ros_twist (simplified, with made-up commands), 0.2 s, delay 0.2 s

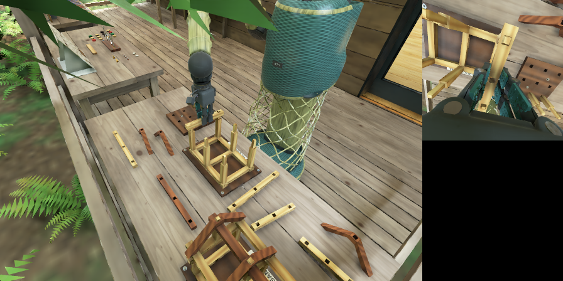R 739 20 175, -5 1 -100, -15 -99 0, 19. Base. Camera 1229 564 743, -50 -52 -69, -72 70 0

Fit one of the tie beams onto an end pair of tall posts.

twist: {linear: {x: 0.003, y: -0.002, z: -0.023}, angular: {x: 0.01, y: 0.08, z: -0.02}}
gripper: {position: 0.010}
cmd_vel: {linear: {x: 0.000, y: 0.000}, angular: {z: 0.00}}
